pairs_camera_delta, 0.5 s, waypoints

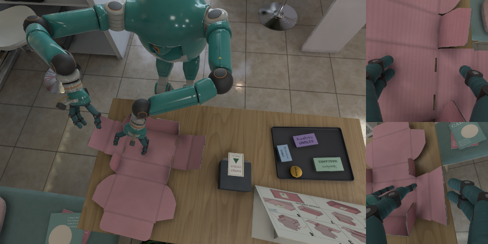R -364 9 789, 13 84 52, -93 -8 36, 66, tips 0 -42 146, 12 41 147, -12 40 147. L -230 108 881, -35 66 66, -93 -29 -21, 106, tips 0 62 145, 12 -61 147, -12 -61 146. Base. Camera 891, -5 -37 -93

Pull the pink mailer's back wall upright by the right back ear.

R: position x=+6 y=+10 z=-2 rotation rx=+1.5 ry=-1.0 rz=-0.1 grip=-18 thumb thumb_x=+0 thumb_y=+12 thumb_z=+0 index index_x=+0 index_y=-12 index_z=+0 middle middle_x=+0 middle_y=-12 middle_z=+0 | L: position x=+27 y=-2 z=-16 rotation rx=+0.5 ry=-0.5 rz=-0.1 grip=+4 thumb thumb_x=+0 thumb_y=+0 thumb_z=+1 index index_x=+0 index_y=+0 index_z=+0 middle middle_x=+0 middle_y=-8 middle_z=-1 | base forward=+0 left=+0 turn_left=+0.0
